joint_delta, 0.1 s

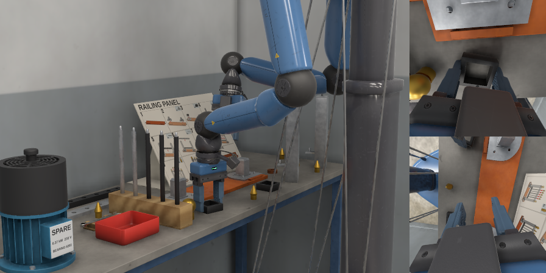R joints -29 -7 111 17 -100 -75, 333 0 177, -9 28 -95, 95 30 0, 49. L joints -10 -23 97 0 -74 -5, 267 182 15, 0 0 -100, -25 -97 0, 56. Torso joints 765. Base. Camera -696 1489 483, 59 -79 -17, -80 -60 -1

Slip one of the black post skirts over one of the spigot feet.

L500492532500477501490 B500500500
